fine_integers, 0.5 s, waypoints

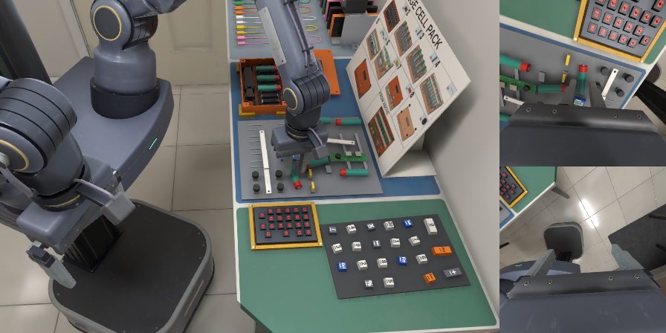R 327 -263 277, 0 0 -100, 0 -100 0, 110. L 492 154 49, 0 -1 -100, -78 -62 1, 25. Base. Camera 629 -432 777, -25 58 -77, 92 40 1
32694,-26324,27690,31411,0,-31,11000,49222,15427,4918,28241,-13591,19,2468,0,0,0

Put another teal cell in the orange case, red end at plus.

32690,-26313,27696,31406,-2,-37,11000,49421,15444,2466,28244,-13593,15,2468,-5,-8,-1
